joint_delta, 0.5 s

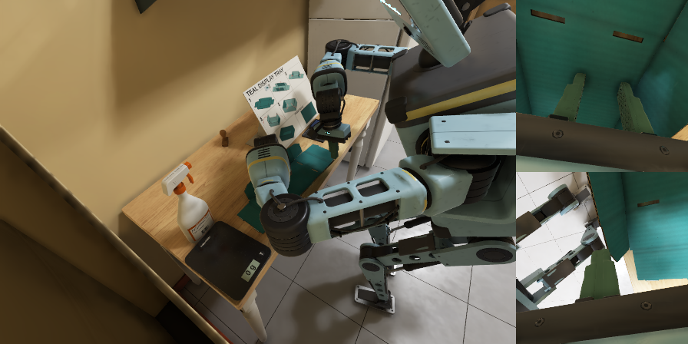R joints 122 16 -96 118 -80 80 29, 321 -2 86, -20 4 -98, 93 -31 -21, 0. L joints 109 39 -91 103 88 -76 -45, 489 134 16, -6 -20 -98, 95 -31 0, 40. Torso joints 360. Base. Camera 247 677 658, 37 -62 -69, -90 -41 -12

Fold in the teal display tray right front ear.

R485480480513531525530501 L488497493492491513493500 B500500500
